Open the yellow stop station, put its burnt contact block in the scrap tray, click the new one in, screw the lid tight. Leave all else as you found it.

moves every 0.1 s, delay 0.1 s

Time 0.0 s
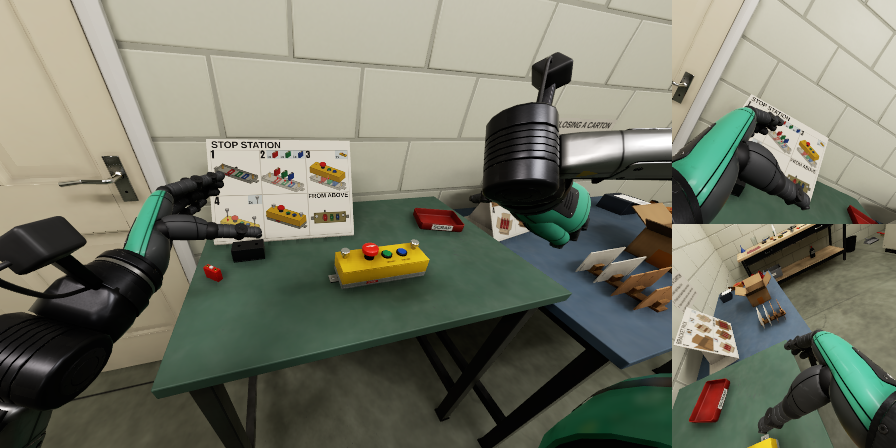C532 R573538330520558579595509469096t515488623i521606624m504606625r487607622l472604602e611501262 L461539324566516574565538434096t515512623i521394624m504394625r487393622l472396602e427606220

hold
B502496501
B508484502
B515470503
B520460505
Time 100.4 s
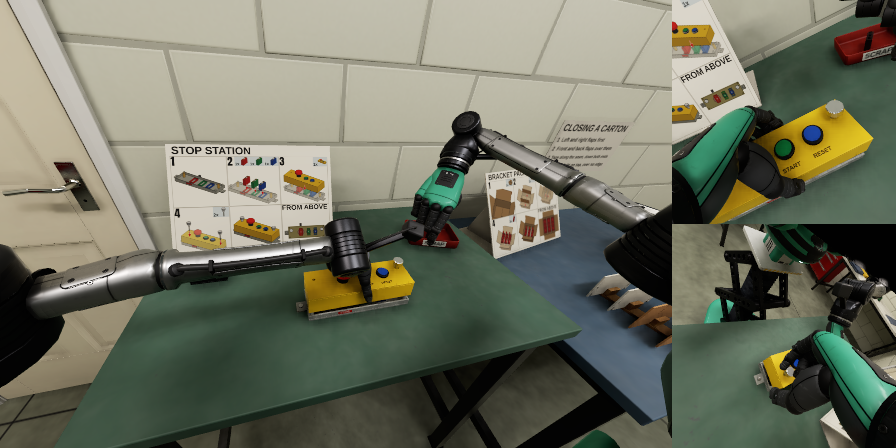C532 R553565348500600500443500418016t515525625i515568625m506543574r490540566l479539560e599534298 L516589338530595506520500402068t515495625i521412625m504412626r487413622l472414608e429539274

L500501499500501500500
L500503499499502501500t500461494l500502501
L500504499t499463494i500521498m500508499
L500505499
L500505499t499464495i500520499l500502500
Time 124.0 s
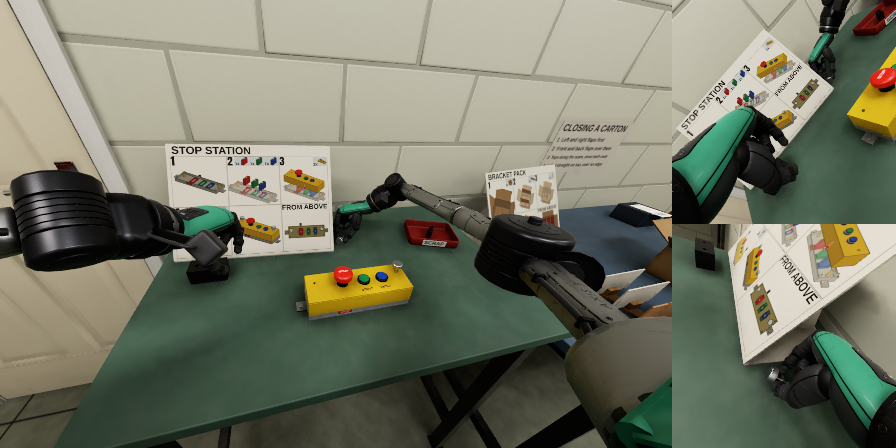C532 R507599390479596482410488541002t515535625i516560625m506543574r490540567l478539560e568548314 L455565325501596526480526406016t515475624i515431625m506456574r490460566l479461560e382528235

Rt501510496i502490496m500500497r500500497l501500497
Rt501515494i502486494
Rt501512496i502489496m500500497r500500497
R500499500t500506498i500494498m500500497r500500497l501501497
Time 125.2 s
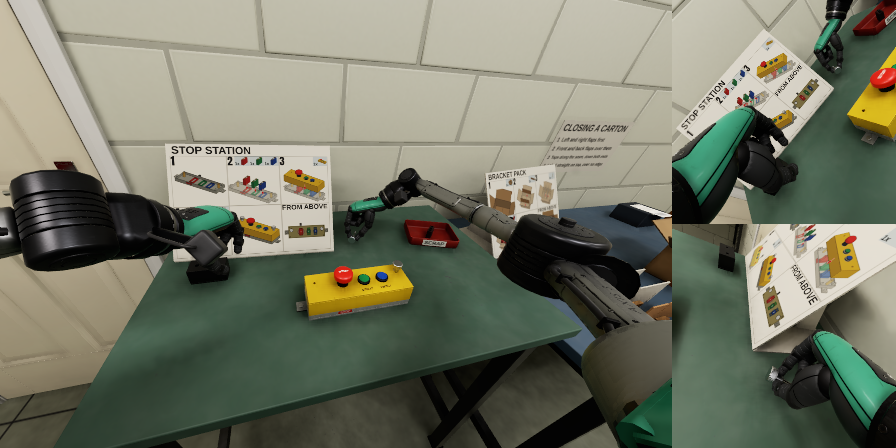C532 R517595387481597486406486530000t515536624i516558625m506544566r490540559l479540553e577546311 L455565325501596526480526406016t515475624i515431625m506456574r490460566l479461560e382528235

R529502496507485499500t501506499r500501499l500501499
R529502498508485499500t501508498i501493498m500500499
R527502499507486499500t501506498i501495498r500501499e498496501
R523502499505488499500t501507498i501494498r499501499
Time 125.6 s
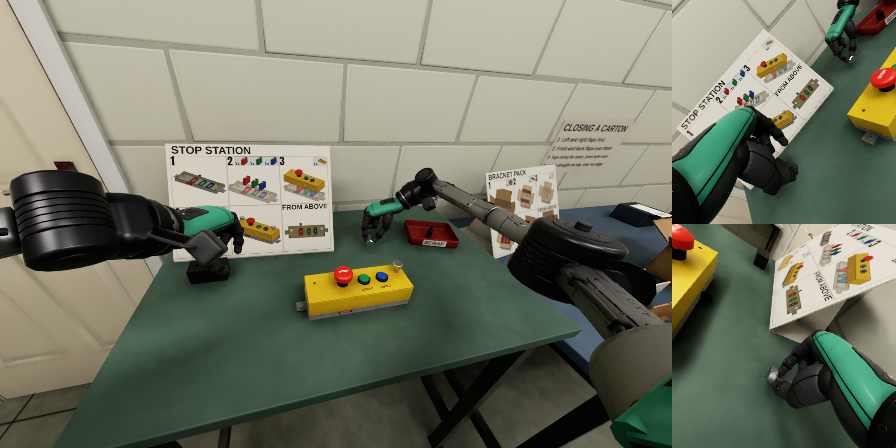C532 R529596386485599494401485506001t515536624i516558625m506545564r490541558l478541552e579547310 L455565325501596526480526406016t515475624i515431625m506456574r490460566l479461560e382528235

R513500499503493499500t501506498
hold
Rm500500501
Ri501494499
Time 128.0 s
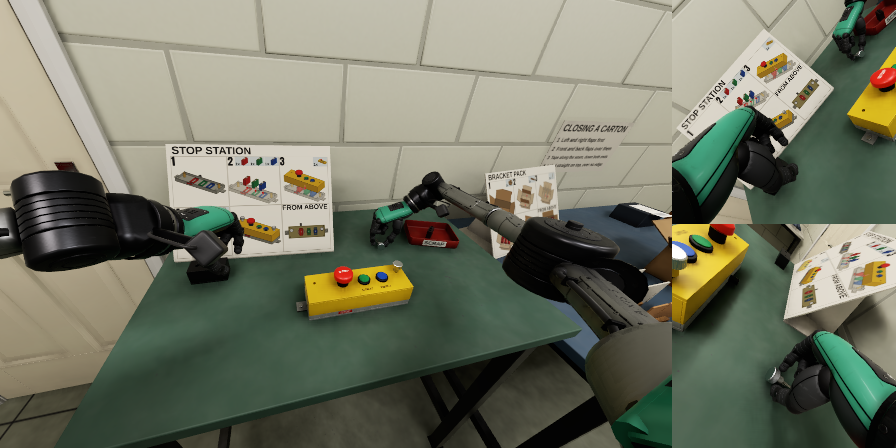C532 R536599386486599498401486495012t515528624i515566626m507542570r490541563l479540557e578547311 L455565325501596526480526406016t515475624i515431625m506456574r490460566l479461560e382528235

R500484497510501499500t500497500i500503500m500501502r500500502l500500502
R500488494511501499500t500501500l500500501
R500493493514501499500t500503500m500501502r500499501
R500496493517501498500i500501500
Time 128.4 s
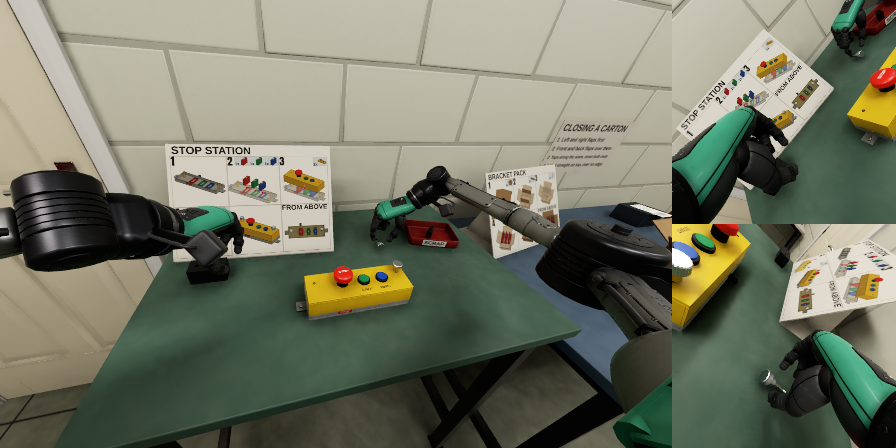C532 R536594385488599510401489494020t515521625i515569626m507543573r490541565l478539559e589545305 L455565325501596526480526406016t515475624i515431625m506456574r490460566l479461560e382528235

R500498493518501498500
R500499492519501498500i500501500
R500499491519501498500
R500499491519501498500t500499500
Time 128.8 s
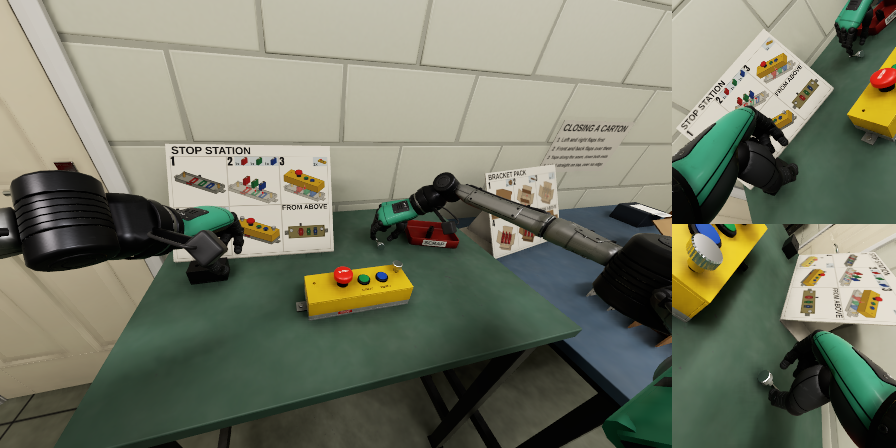C532 R536593383492593536400494494019t515523625i515570626m507543574r490540566l478539559e601544296 L455565325501596526480526406016t515475624i515431625m506456574r490460566l479461560e382528235

R500500492519501498500
R501501492518501498500
R500500493517501499500
R500500493514501499500
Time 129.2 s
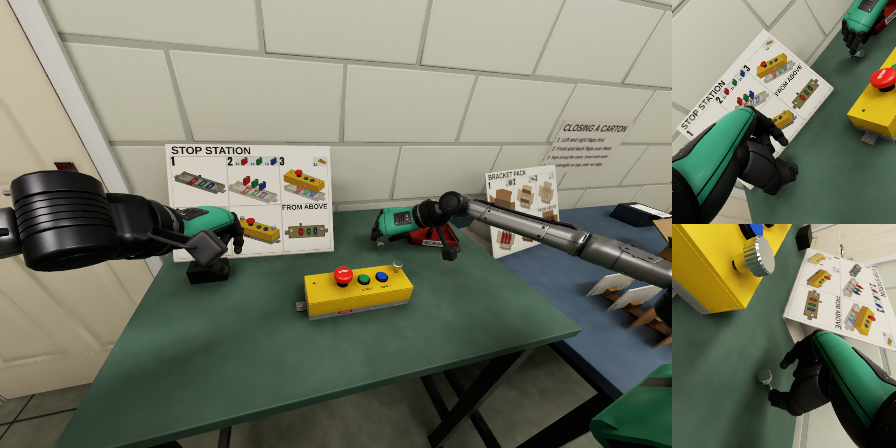C532 R536592380495579561400498494020t515522625i515571626m507543574r490540566l478539559e610542287 L455565325501596526480526406016t515475624i515431625m506456574r490460566l479461560e382528235

R500500496508500499500
hold
hold
R500500500500500500500
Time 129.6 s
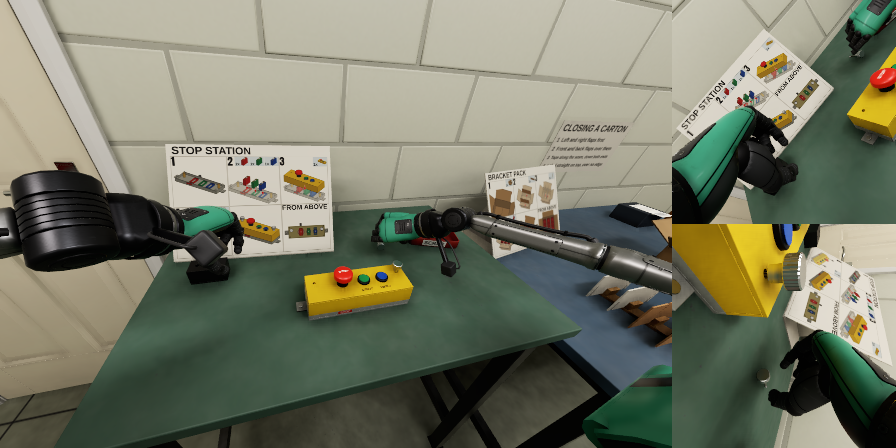C532 R536592379496570571400500495020t515522625i515571626m507543574r490540566l478539559e612542283 L455565325501596526480526406016t515475624i515431625m506456574r490460566l479461560e382528235

hold
R500503500
R499510502
R499514503
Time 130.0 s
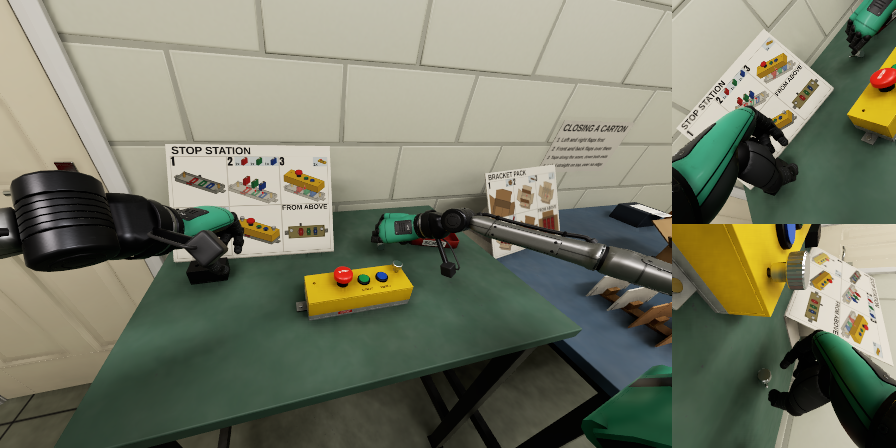C532 R536593379496570571400500495020t515522625i515571626m507543574r490540566l478539559e612542283 L455565325501596527480526406016t515475624i515431625m506456574r490460566l479461560e382528235

R499512503
R500510502
R500508502
R500506501
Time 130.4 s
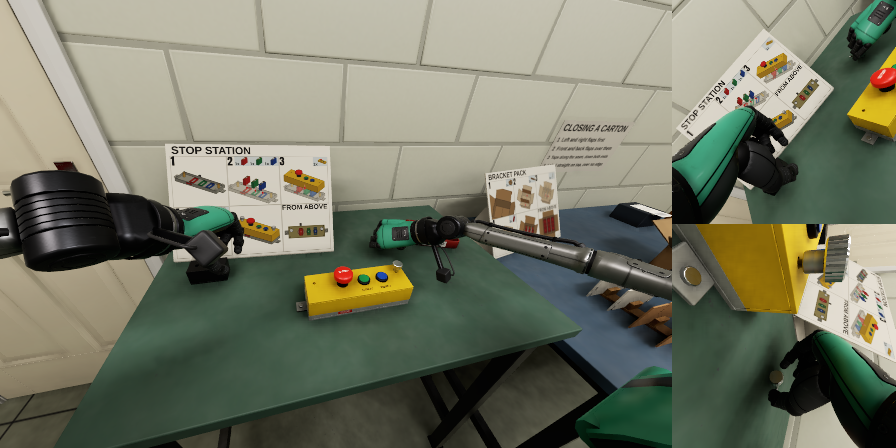C532 R536598380496570571400500495020t515522625i515571626m507543574r490540566l478539559e611543284 L455565325501596526480526406016t515475624i515431625m506456574r490460566l479461560e382528235

hold
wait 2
Rt500501500i500499500
R500500501
Rt500507500i500494500
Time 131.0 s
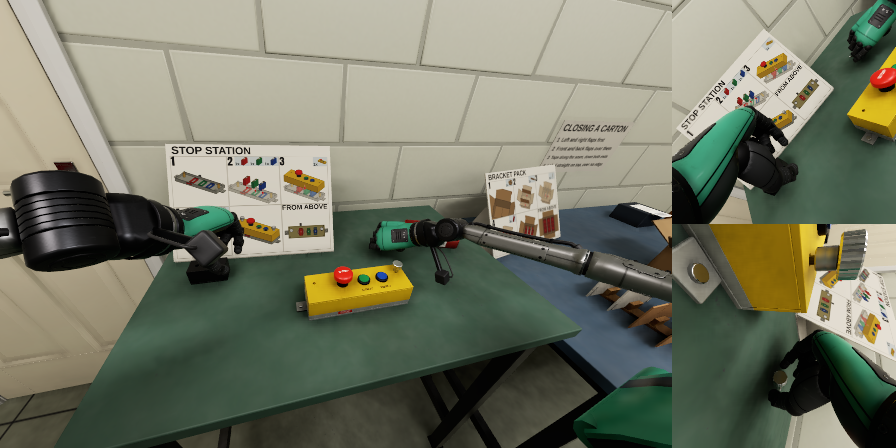C532 R536599381496570571400500495019t515522625i515571626m507543574r490540566l478539559e611544285 L455565325501596526480526406016t515475624i515431625m506456574r490460566l479461560e382528235

Ri500494500
Rt500506500i500493500
Rt500502499i500497499
Rt500507498i500493498m500500499
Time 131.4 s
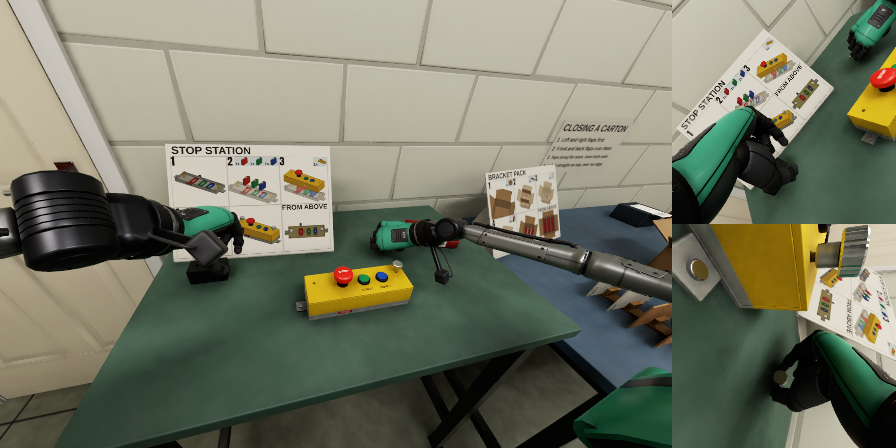C532 R536600381496570571400500495010t515529625i516564626m507543574r490540566l478539559e611544285 L455565325501596526480526406016t515475624i515431625m506456574r490460566l479461560e382528235

Rt501514496i502486496m500500497r500500497l501500498
Rt502521493i503480493
Rm500500497l501501497
Rm500500497r500500497l501501497
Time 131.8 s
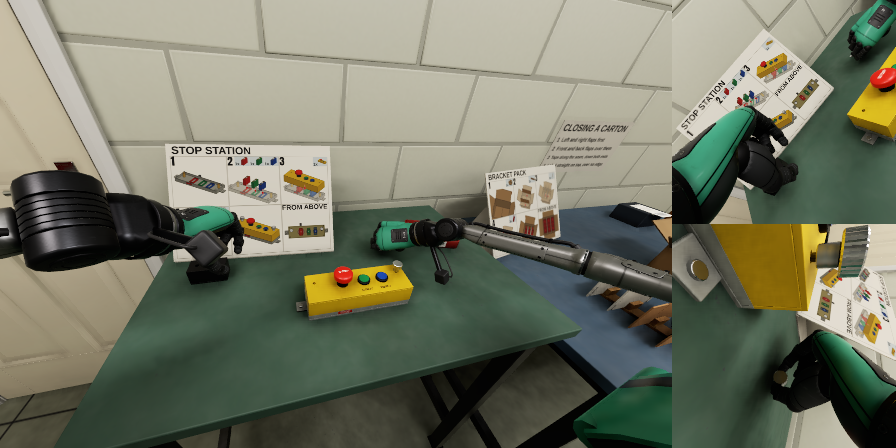C532 R536600381496570571400500495007t515531624i515562625m507543571r490540563l479539558e611544285 L455565325501596526480526406016t515475624i515431625m506456574r490460566l479461560e382528235

Rm500500497
R500497499m500500497r500500497l500500498
R500492499m500500497r500501497l500500498
R500488500
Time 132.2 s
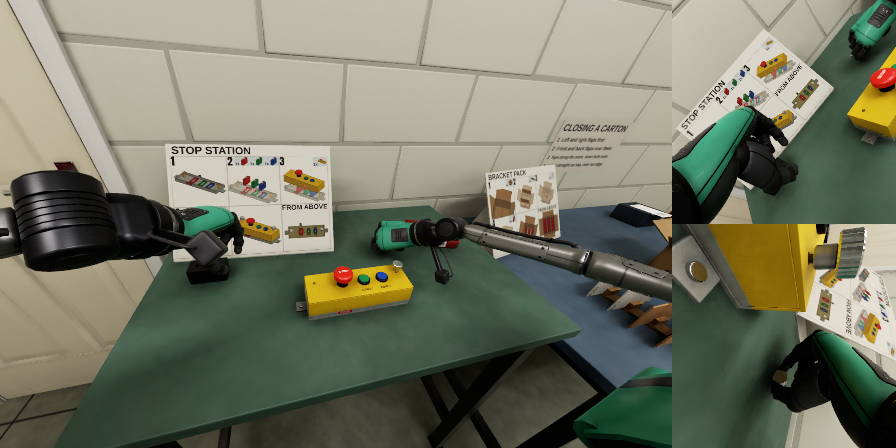C532 R536599381496570571400500495006t515531624i515562625m507544568r490540560l479540555e611544285 L455565325501596526480526406016t515475624i515431625m506456574r490460566l479461560e382528235

R500487500m500500497r500501497l500501498
R500490500
hold
Rm500501498r500501499l500501498
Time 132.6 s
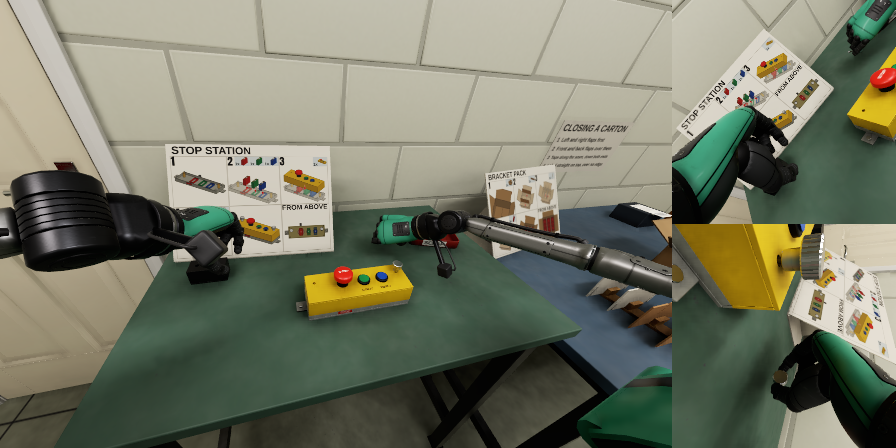C532 R536594381496570571400500495007t515531624i515562625m507544565r490541557l478541552e611543284 L455565325501596526480526406016t515475624i515431625m506456574r490460566l479461560e382528235

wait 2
Rt501519494r500501499
R499497499499500500500
R498487496495499499500
R496476492490498498500
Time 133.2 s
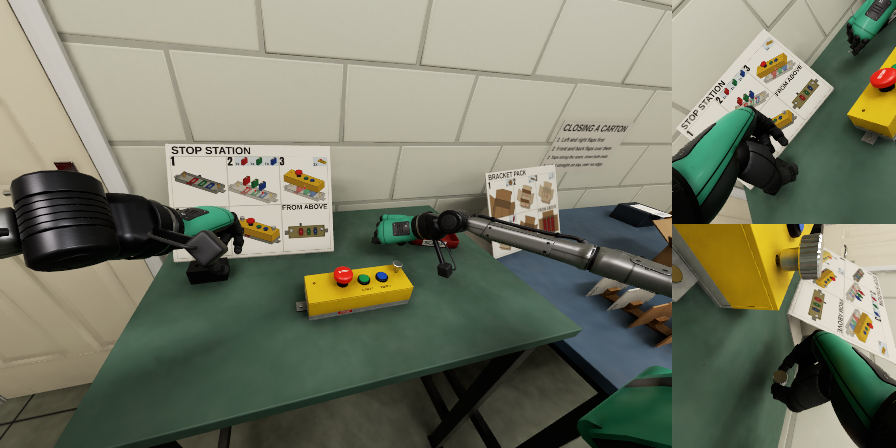C532 R536594381496571571400500495007t515531624i515562625m507545563r490542556l478542551e611543284 L455565325501596526480526406016t515475624i515431625m506456574r490460566l479461560e382528235

R494467489486497497500e495491508
R491464487483496496500
R488467485482495496500
R485475484482496496500
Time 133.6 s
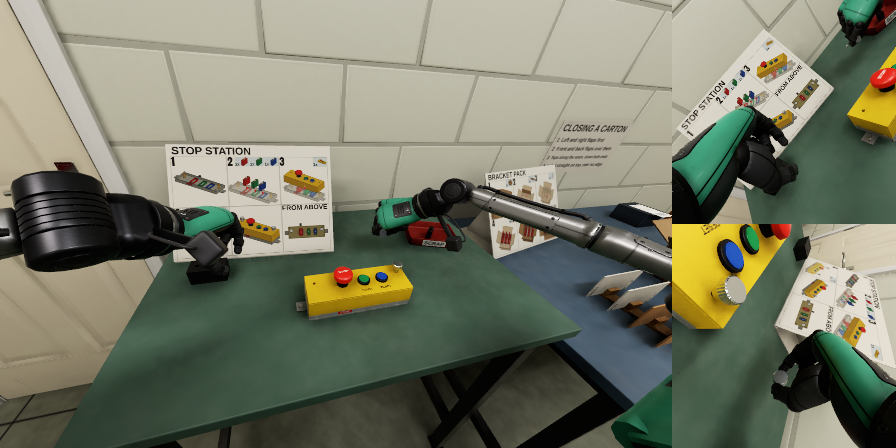C532 R533582376497583556401503490007t515531624i515562625m507545563r490542556l478542551e609540288 L455565325501596527480526406016t515475624i515431625m506456574r490460566l479461560e382528235

R482480484482496496500
R480484484482496496500
R478487483482496496500
R477489482482495496500
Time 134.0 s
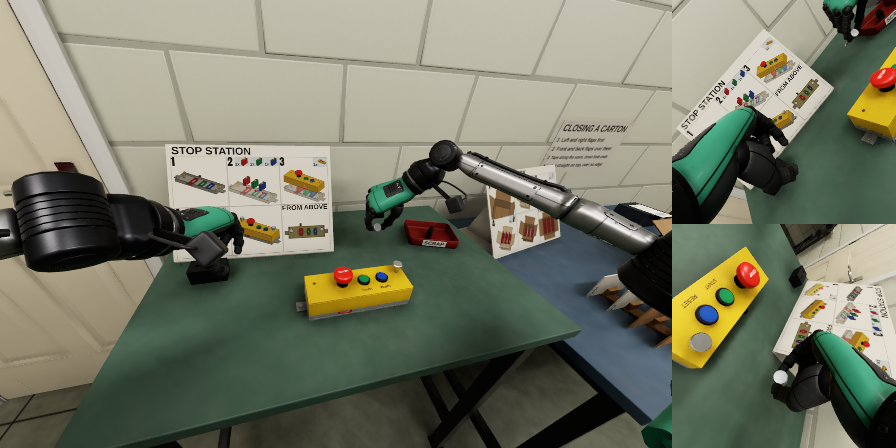C532 R526574368500595533402506482007t515531624i515562625m507545563r490542556l478542551e602538296 L455565325501596526480526406016t515475624i515431625m506456574r490460566l479461560e382528235

R476489482482495496500
R476490482482496496500e473492519
R477491482482496496500
R477492482482496496500
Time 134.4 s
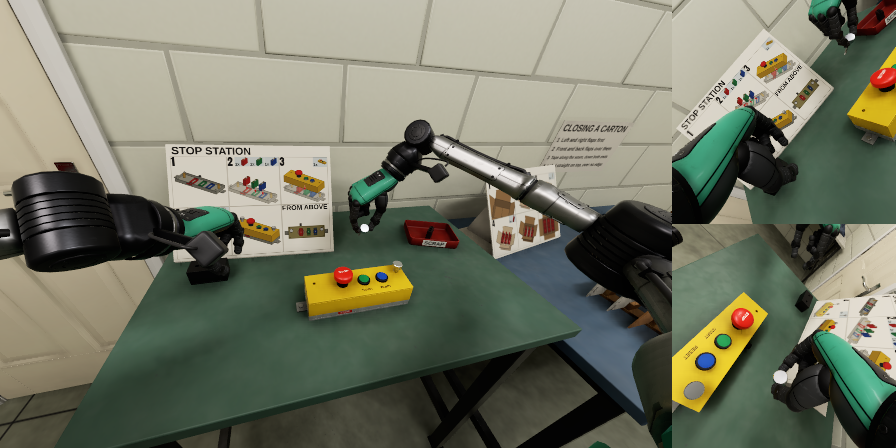C532 R516570359504600506404506474007t515531624i515562625m507545563r490542556l478542551e591536304 L455565325501596526480526406016t515475624i515431625m506456574r490460566l479461560e382528235

R477494481483496496500
R476495480483496496500
R473498478483495496500
R471500474483495496500
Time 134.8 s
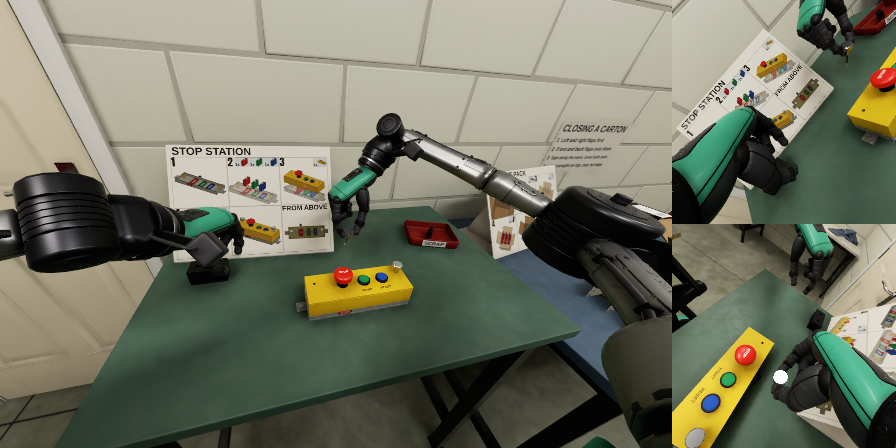C532 R507567350511598481406504467007t515531624i515562625m507545563r490542556l478542551e579536311 L455565325501596526480526406016t515475624i515431625m506456574r490460566l479461560e382528235

R470502473482496496500e472503509
R471504474483496496500e473504507
R476507478486496497500e477507505
R482509483489497498500
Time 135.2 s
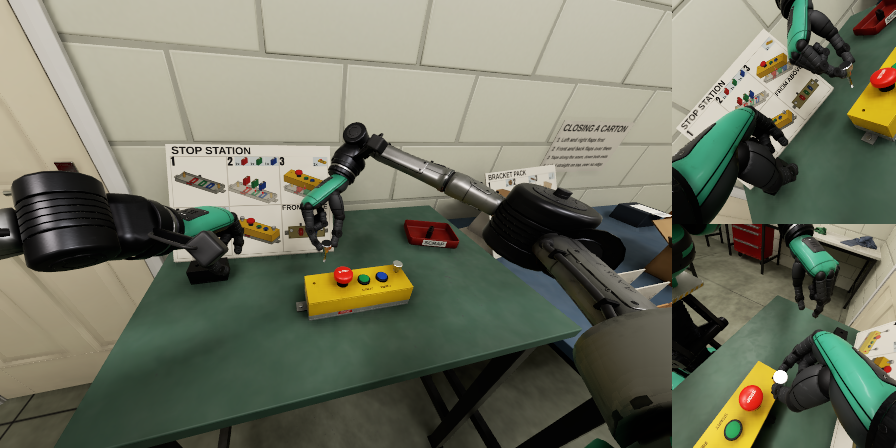C532 R495567338519589458408501460007t515531624i515562625m507545563r490542556l478542551e567537315 L455565325501596526480526406016t515475624i515431625m506456574r490460566l479461560e382528235

R491512491493499499500
R497513497
R500509499
hold
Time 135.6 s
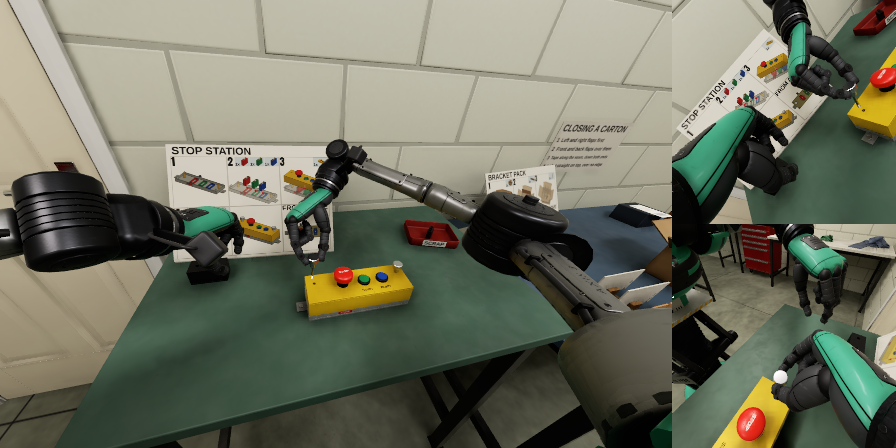C532 R490572333522583449409498458007t515531624i515562625m507545563r490542556l478542551e562541315 L455565325501596526480526406016t515475624i515431625m506456574r490460566l479461560e382528235

hold
hold
R501500501503500496500
R501501502506500493500
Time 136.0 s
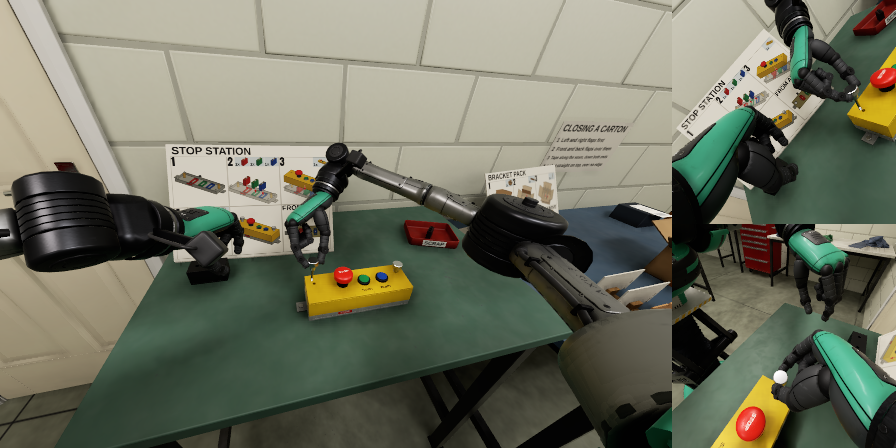C532 R490573333522583449409499458007t515531624i515562625m507545563r490542556l478542551e562541315 L455565325501596526480526406016t515475624i515431625m506456574r490460566l479461560e382528235

R500503501
R500504500502500498500
R501503500
hold
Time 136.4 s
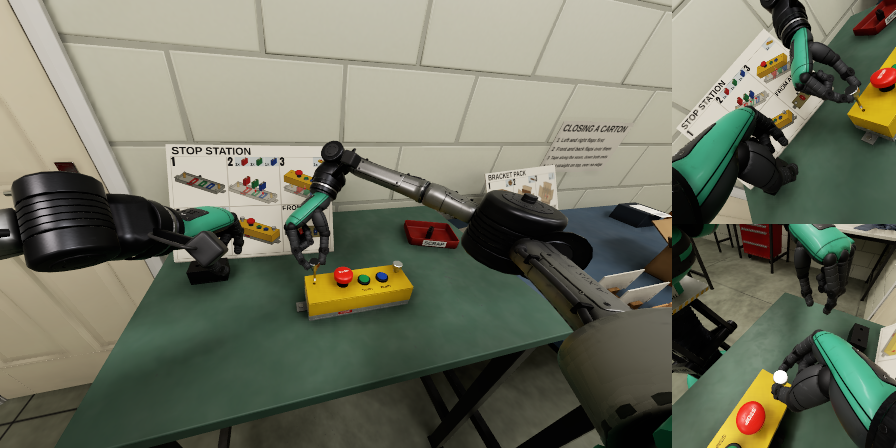C532 R490575334528584454409507458007t515531624i515562625m507545563r490542556l478542551e561540316 L455565325501596526480526406016t515475624i515431625m506456574r490460566l479461560e382528235

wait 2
R500499499
R499499498
R499500498
R500502499
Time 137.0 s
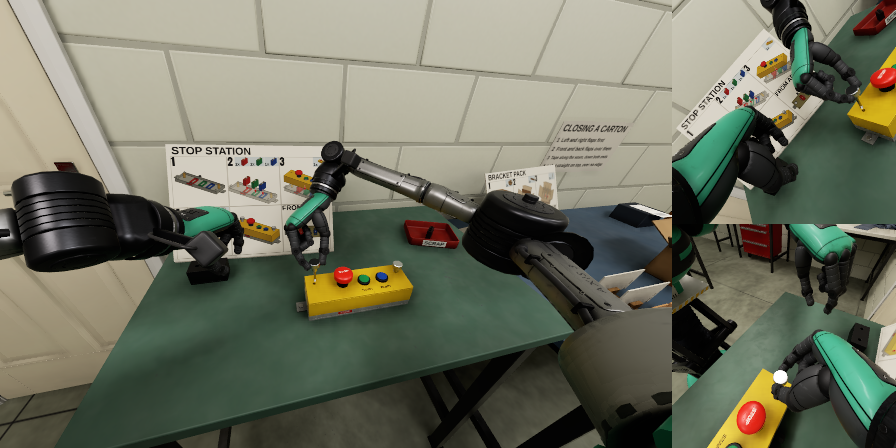C532 R490575333527584454409507458007t515531624i515562625m507545563r490542556l478542551e561540315 L455565325501596526480526406016t515475624i515431625m506456574r490460566l479461560e382528235

R500503500
R500502500
R500502500
R500503500
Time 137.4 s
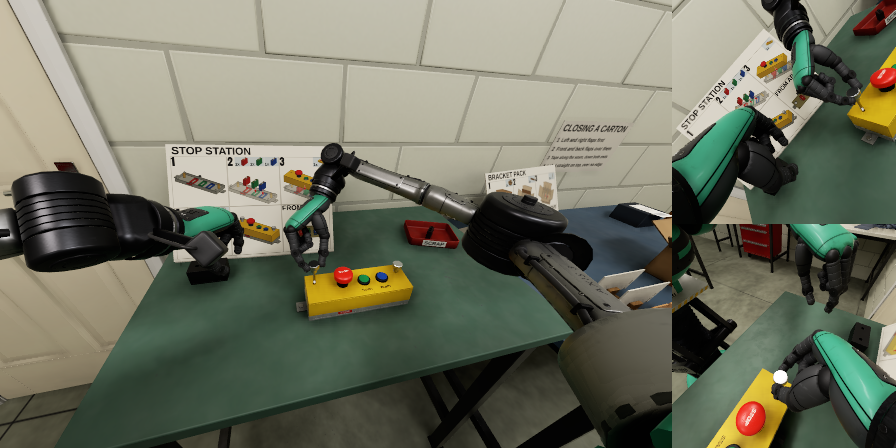C532 R490576333527584454409507458007t515531624i515562625m507545563r490542556l478542551e562540315 L455565325501596526480526406016t515475624i515431625m506456574r490460566l479461560e382528235

R500503500
R500503499
R500502499
Rt503519494
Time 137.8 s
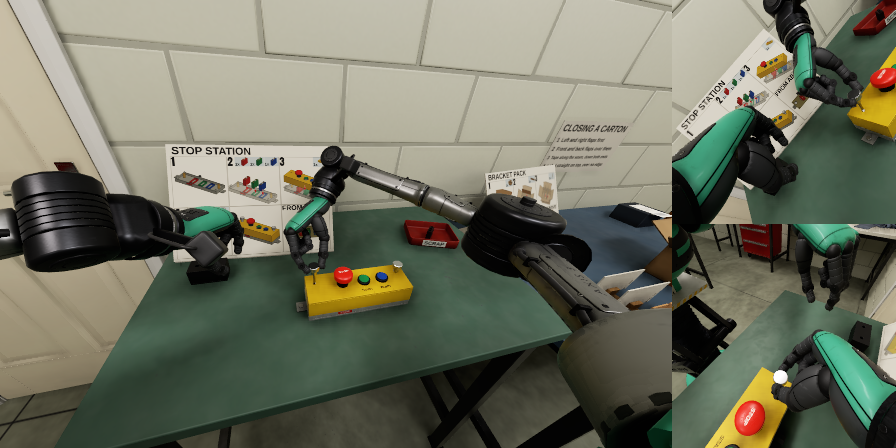C532 R490577333527584454409507458007t515531624i515562625m507545563r490542556l478542551e562541315 L455565325501596526480526406016t515475624i515431625m506456574r490460566l479461560e382528235

R500500500
hold
hold
R501500500
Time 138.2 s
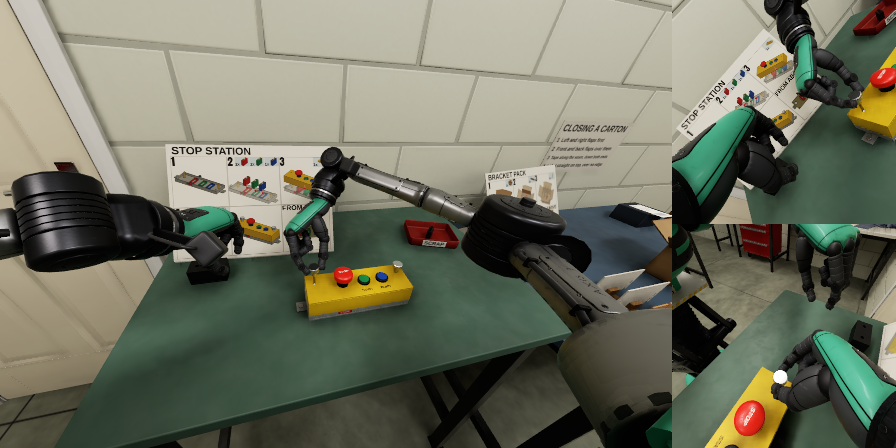C532 R490578333527584454409507458007t515531624i515562625m507545563r490542556l478542551e562541315 L455565325501596526480526406016t515475624i515431625m506456574r490460566l479461560e382528235

R501502500
R500504500
R500505500
R500504500
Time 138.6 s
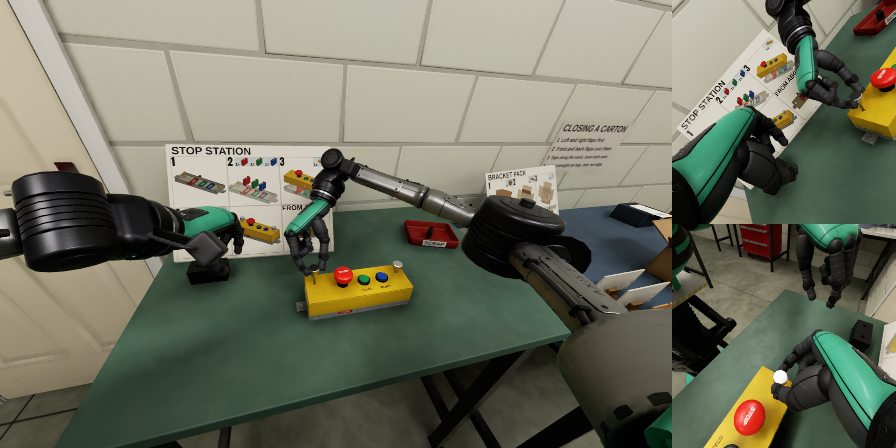C532 R490579333527584454409506458007t515531624i515562625m507545563r490542556l478542551e562542315 L455565325501596526480526406016t515475624i515431625m506456574r490460566l479461560e382528235

R500504500
R500504500
R500504500
R500503500
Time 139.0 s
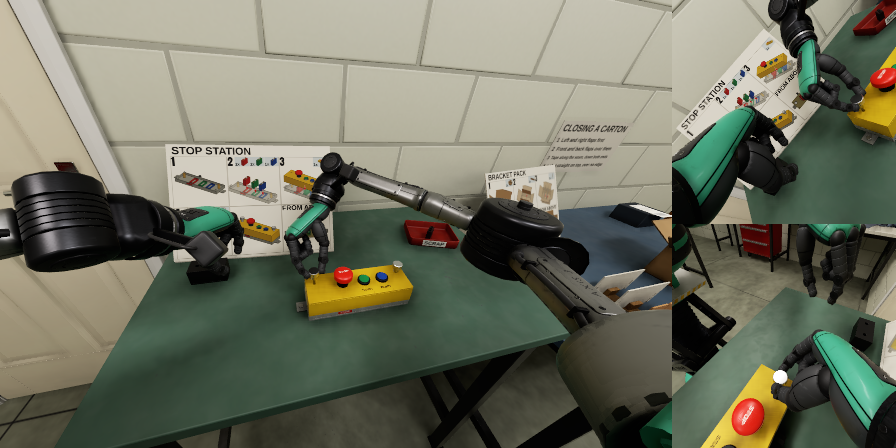C532 R490581333527584454409506458007t515531624i515562625m507545563r490542556l478542551e562543315 L455565325501596526480526406016t515475624i515431625m506456574r490460566l479461560e382528235

R501503500e501498500
R501503499e501497501
R500502499
R500502500
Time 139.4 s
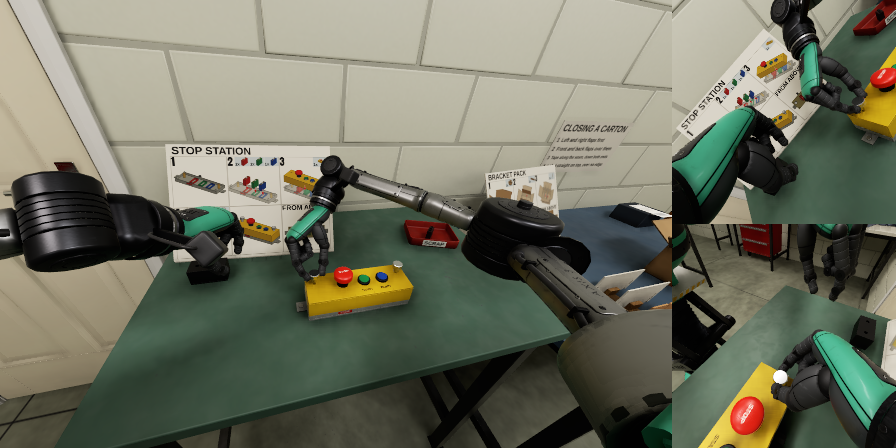C532 R490582333527584454409506458007t515531624i515562625m507545563r490542556l478542551e562542315 L455565325501596526480526406016t515475624i515431625m506456574r490460566l479461560e382528235

hold
hold
hold
Rt501510497i502490497
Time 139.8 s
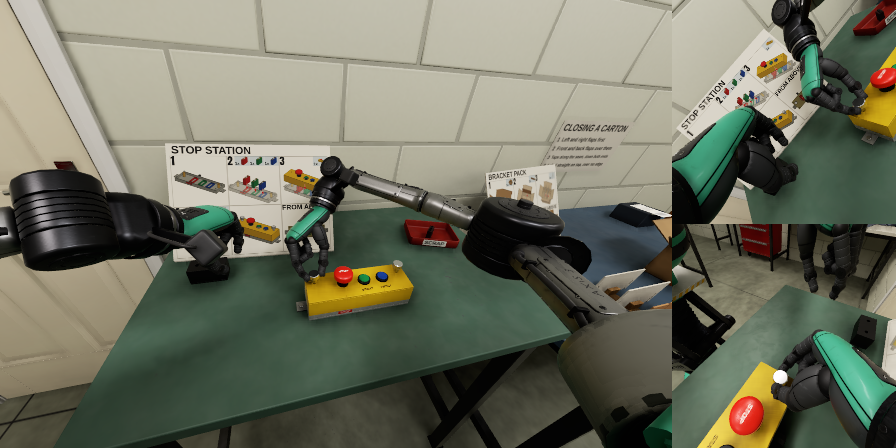C532 R490582333527584454409506458007t515531624i515562625m507545563r490542556l478542551e562542315 L455565325501596526480526406016t515475624i515431625m506456574r490460566l479461560e382528235

Rt500501500i500499500
Rt500499500i500501500
Rt500498500i500501500
Rt500498500i500502500
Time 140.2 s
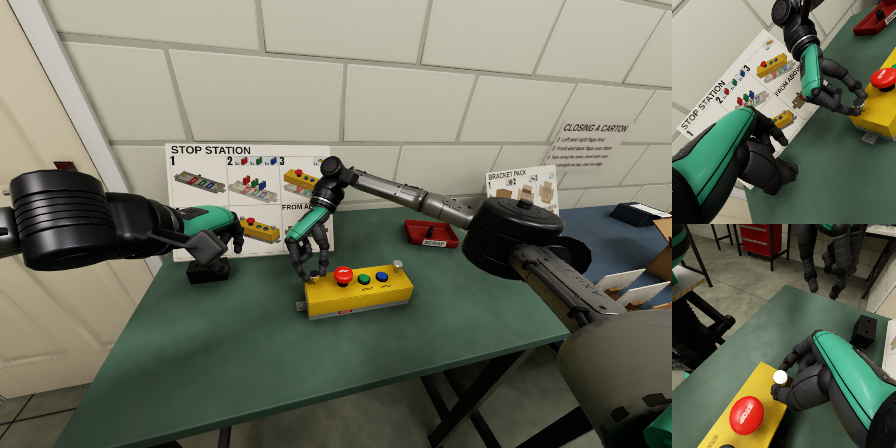C532 R490583333527584454409506458010t515530624i515564626m507545563r490542556l478542551e562542315 L455565325501596526480526406016t515475624i515431625m506456574r490460566l479461560e382528235

Rt500498500i500502500
Rt500496500i499504500m500500502r500500503l500499503
Ri500503500m500500506r500499504
Rm499500507r500498507l501498506
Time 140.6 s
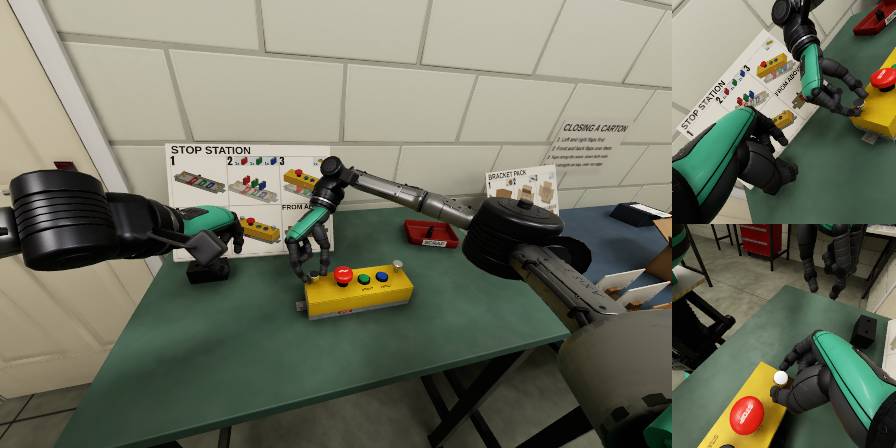C532 R490582333527584454409507458014t515527624i515567626m507545564r490542557l478541552e562542315 L455565325501596526480526406016t515475624i515431625m506456574r490460566l479461560e382528235

Rm499500503l500499504
R500493499m500498504r500500504l500500503 L504500501499497499500
R500481499m500499504r500500502l500500502 L511501503497491499500e509493516
R503473501501499501500m500499504r500500502 L517501504496486499500e517489526
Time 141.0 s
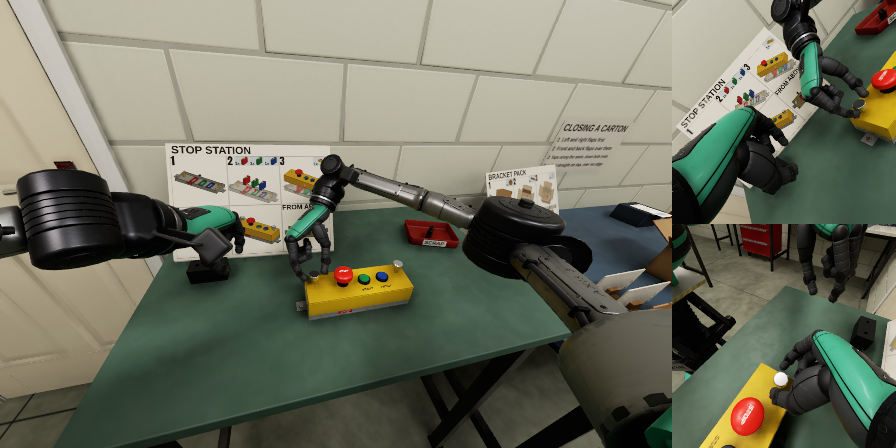C532 R490580333527584454409507458016t515525624i515569626m506543570r490541563l478540557e562542315 L456565326501597525483525405016t515475624i515431625m506456574r490460566l479461560e383528236

R509470502502497502500 L520501505496484499500
R519475503504494505500m500501502r500500502l501500501 L522501505496483498500
R527483504507490508500 L522501505496483498500
R534490506509488509500 L521501506496483499500
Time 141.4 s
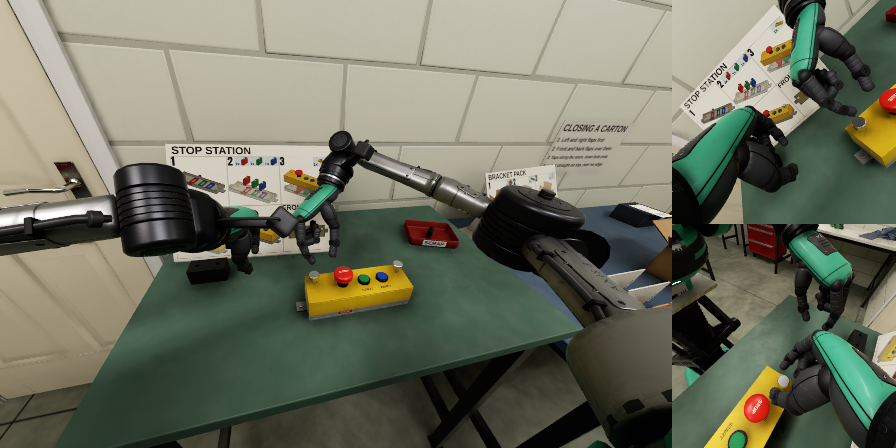C532 R496570335525588460412504453016t515525624i515569626m506543574r490541566l479540558e565538315 L464566328499598519507519402016t515475624i515431625m506456574r490460566l479461560e391524248

R537494506510487509500l500499501 L521501506496483499500
R538496506510487510500e529497491 L521501505496483498500
R538498507509487510500e528497489 L520501505496483498500e532494523
R540500508509487509500 L520501505496483498500
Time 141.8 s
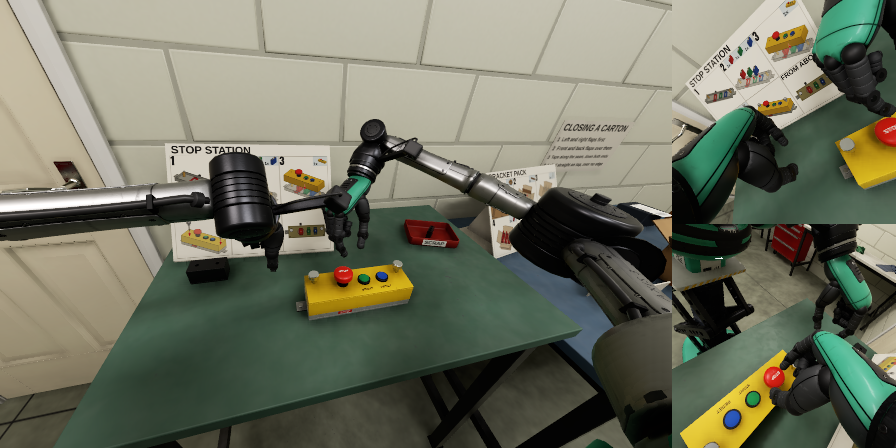C532 R511567338518596478422500437016t515525624i515569626m506544574r490541566l479539559e577537311 L473567330498599512532512406016t515475624i515431625m506456574r490460566l479461560e404522260

R543503508510487509500 L520501506496483499500
R545507508510487510500 L520503506495483499500
R544508509509487510500 L520502505496483498500
R535511507507489507500 L520505504497485498500
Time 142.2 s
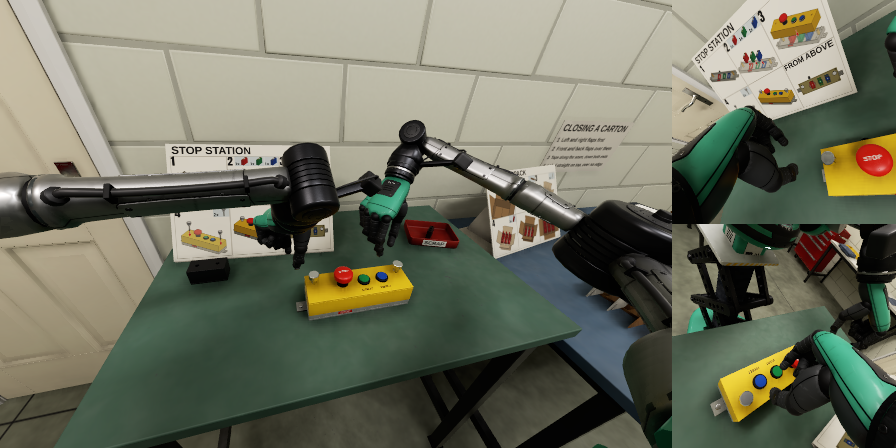C532 R529570343505600495436499423016t515525624i515569626m506544574r490541566l479539560e589538305 L482568332498600505556505417016t515475624i515431625m506456574r490460566l479461560e418521268

R520514504504494503500 L518509504497488499500
R508513501502498501500 L516512504497491499500
L513514504498493499500
R500501500 L509511502
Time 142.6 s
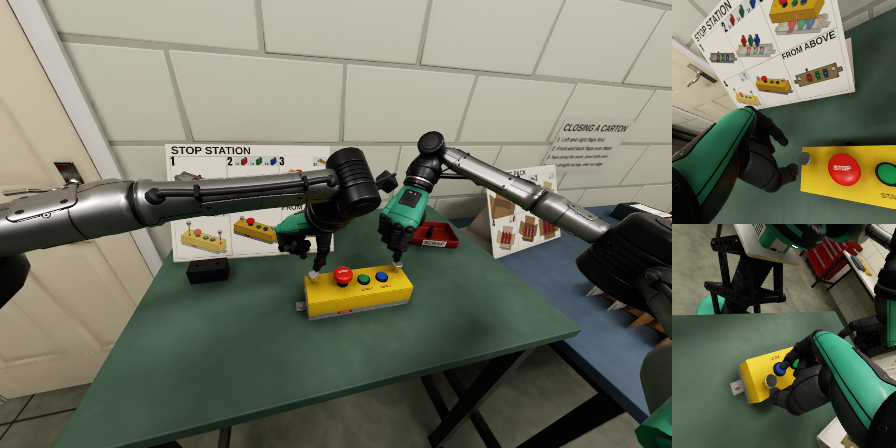C532 R537575344500600501443501418016t515525624i515569626m506544574r490541566l479539560e595540301 L489572334500600500569500428016t515475624i515431625m506456574r490460566l479461560e431524273

L504505501500498500500e506499501
hold
hold
hold
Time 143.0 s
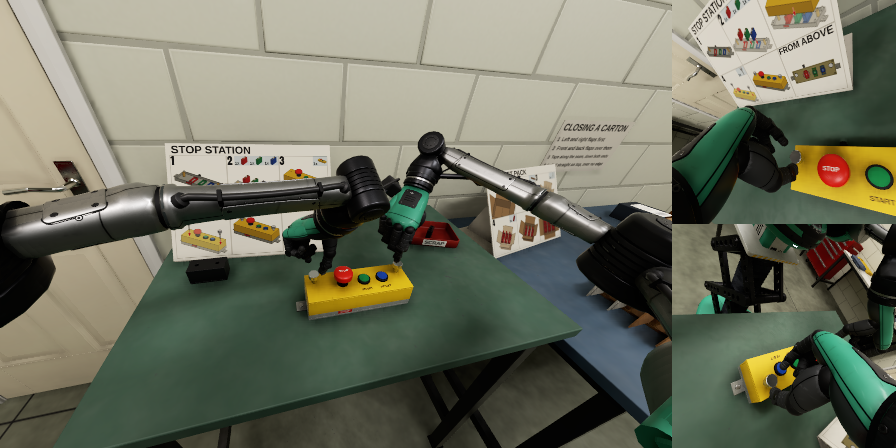C532 R537575344500600501443501418016t515525624i515569626m506544574r490541566l479539560e596540301 L491574334500600500571500430016t515475624i515431625m506456574r490460566l479461560e435524274

hold
R500509499500499500500e501499499 L499508499
R500518499499499501500e502501498 L499516499501501500500
R500520500 L500518499
R500517500500500500500 L500516500
